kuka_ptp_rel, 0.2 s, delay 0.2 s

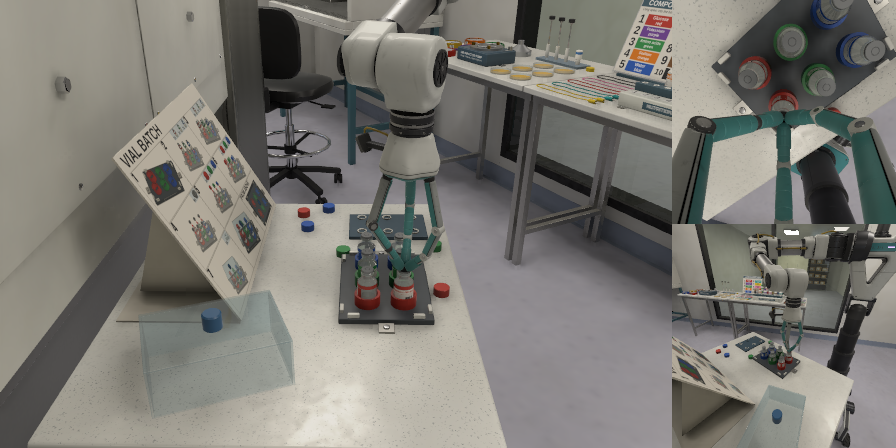R joints 87 74 -108 115 -101 71 42, 377 -315 84, 0 0 -100, -100 -2 0, 3, tips 0 -8 200, 7 4 199, -7 4 199. Torso joints 486. Base. Camera 709 395 536, -27 -85 -45, -95 31 -1

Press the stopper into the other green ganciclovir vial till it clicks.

PTP_REL {A1 -1.02, A2 2.61, A3 -0.08, A4 -0.62, A5 -0.36, A6 -1.06, A7 -3.07}
GRIP(4.0)
SET_base({forward 0.3, left -0.1, turn_left 0.01})
